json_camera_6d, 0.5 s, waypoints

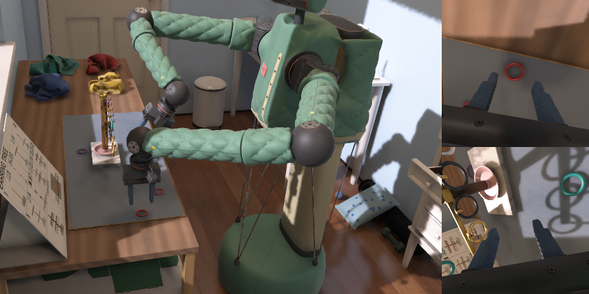R -285 -37 1780, -64 74 22, 72 46 52, 52. L -250 165 1533, -8 87 48, -95 7 -29, 52. Base. Camera 973, 8 -87 -49
{"right": {"position": [-0.285, -0.037, 1.780], "rotation": [-0.277, -0.490, 0.826, 0.720, 0.463, 0.517], "gripper": 0.052}, "left": {"position": [-0.250, 0.165, 1.533], "rotation": [0.289, 0.486, -0.825, -0.954, 0.072, -0.292], "gripper": 0.052}, "base": [0.000, 0.000, 0.000]}

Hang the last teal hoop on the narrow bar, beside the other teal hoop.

{"right": {"position": [-0.253, -0.013, 1.849], "rotation": [-0.286, -0.491, 0.823, 0.951, -0.041, 0.306], "gripper": 0.052}, "left": {"position": [-0.249, 0.165, 1.533], "rotation": [0.291, 0.485, -0.825, -0.953, 0.072, -0.294], "gripper": 0.052}, "base": [0.000, 0.000, 0.000]}
